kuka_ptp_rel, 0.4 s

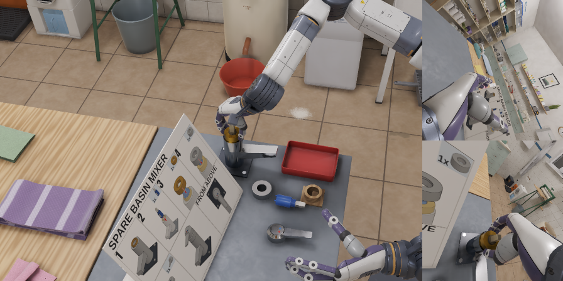R joints 113 37 -124 96 71 -78 107, 624 -259 130, -1 1 -100, 69 -72 -1, 39, tips 14 19 124, 24 73 125, 7 73 125, -9 41 57, -21 40 52. L joints 16 16 10 143 22 -68 109, 520 234 337, 72 -67 15, -69 -70 18, 96, tips 15 12 123, 21 -106 124, 4 -106 125, -13 -107 122, -28 -104 102. Torso joints 647. Camera 685 781 1218, 0 -68 -73, -99 8 -7

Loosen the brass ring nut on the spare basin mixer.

R: PTP_REL {A1 -0.36, A2 11.90, A3 1.57, A4 2.77, A5 2.49, A6 24.55, A7 -45.28}
R: GRIP(23.4)
R: SET_thumb({thumb_x 0.8, thumb_y -0.5, thumb_z -0.2})
R: SET_index({index_x -0.7, index_y -0.1, index_z -0.9})
R: SET_middle({middle_x -0.7, middle_y 0.1, middle_z -0.7})
R: SET_ring({ring_x -0.9, ring_y 0.8, ring_z -0.9})
R: SET_little({little_x -0.4, little_y 1.0, little_z -1.3})
L: PTP_REL {A1 -0.04, A2 0.03, A3 0.08, A4 -0.01, A5 0.09, A6 0.04, A7 -0.01}
